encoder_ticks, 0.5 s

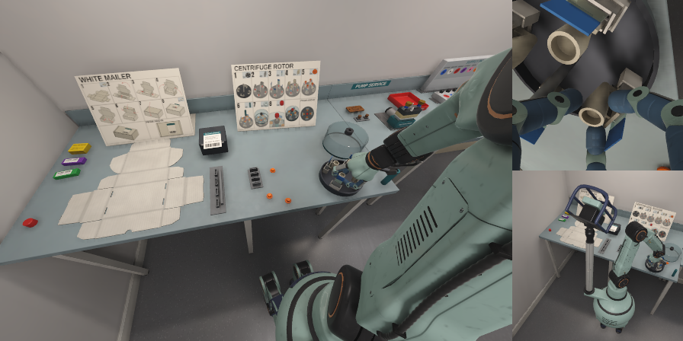R joints 46 4 132 43 33 155, 301 -229 954, 33 4 -94, -54 83 -15, 28, tips 0 -23 146, 17 9 145, -20 10 145. Torso joints 238. Base. Head -17 53. Camera 45 188 1477, 57 -18 -80, -29 -96 0
2573,2095,3545,2540,2426,3811,28,0,-23,146,17,9,145,-20,10,145,238,0,0,2048,1854,2652

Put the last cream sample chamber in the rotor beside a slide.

2585,2015,3494,2431,2537,3927,28,0,-23,146,17,9,144,-20,10,145,238,0,0,2048,1854,2652
